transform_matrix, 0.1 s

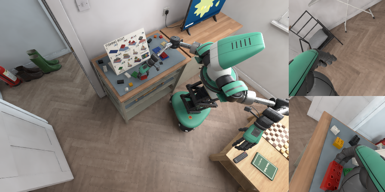R 642 -214 64, 0 0 -100, 99 16 0, 59, tips 15 9 124, 24 83 126, 6 83 125, -9 41 57, -21 40 52. L 245 500 265, 0 1 -100, -77 -64 0, 96, tips 15 12 123, 21 -106 124, 4 -106 125, -13 -107 122, -28 -104 102. Base. Camera 865 476 1054, -16 -44 -88, -96 26 4
right matrix: -0.162 0.987 0.004 0.642 0.987 0.162 0.003 -0.214 0.002 0.005 -1.000 0.064; gripper: 0.059; thumb: 0.015 0.009 0.124; index: 0.024 0.083 0.126; middle: 0.006 0.083 0.125; ring: -0.009 0.041 0.057; little: -0.021 0.040 0.052
left matrix: 0.637 -0.771 -0.001 0.245 -0.771 -0.637 0.007 0.500 -0.006 -0.004 -1.000 0.265; gripper: 0.096; thumb: 0.015 0.012 0.123; index: 0.021 -0.106 0.124; middle: 0.004 -0.106 0.125; ring: -0.013 -0.107 0.122; little: -0.028 -0.104 0.102
base: 0.000 0.000 0.000

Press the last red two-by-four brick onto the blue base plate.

right matrix: -0.171 0.985 0.004 0.631 0.985 0.171 0.003 -0.227 0.002 0.005 -1.000 0.079; gripper: 0.044; thumb: 0.016 0.023 0.123; index: 0.024 0.075 0.125; middle: 0.006 0.077 0.124; ring: -0.010 0.042 0.057; little: -0.021 0.041 0.051
left matrix: 0.637 -0.771 0.000 0.245 -0.771 -0.637 0.007 0.500 -0.005 -0.004 -1.000 0.265
